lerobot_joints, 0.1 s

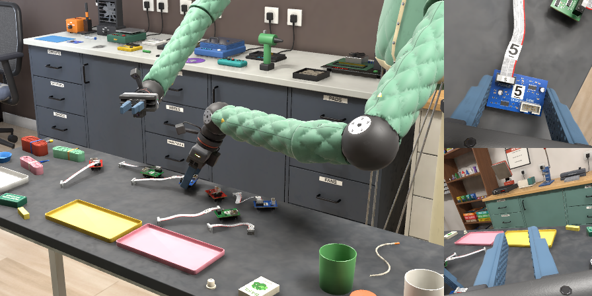R joints 84 36 -126 77 -124 -49 29, 917 -115 991, 35 93 3, 94 -35 -2, 25. L joints 48 35 -76 101 38 -65 40, 761 50 827, 39 -20 -90, -46 -89 -1, 59. Torso joints 835. Camera 942 1724 1521, -15 -93 -34, -99 16 0
{"right_j1.pos": 83.8, "right_j2.pos": 35.8, "right_j3.pos": -126.5, "right_j4.pos": 77.2, "right_j5.pos": -123.8, "right_j6.pos": -49.1, "right_j7.pos": 28.5, "right_grip.pos": 23, "left_j1.pos": 48.2, "left_j2.pos": 34.9, "left_j3.pos": -76.0, "left_j4.pos": 101.4, "left_j5.pos": 37.7, "left_j6.pos": -65.0, "left_j7.pos": 40.4, "left_grip.pos": 54, "t1.pos": 835.3}

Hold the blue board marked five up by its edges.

{"right_j1.pos": 83.8, "right_j2.pos": 35.8, "right_j3.pos": -126.5, "right_j4.pos": 77.1, "right_j5.pos": -123.8, "right_j6.pos": -49.2, "right_j7.pos": 28.5, "right_grip.pos": 23, "left_j1.pos": 47.5, "left_j2.pos": 35.0, "left_j3.pos": -76.2, "left_j4.pos": 101.2, "left_j5.pos": 37.1, "left_j6.pos": -64.5, "left_j7.pos": 40.5, "left_grip.pos": 45, "t1.pos": 835.4}
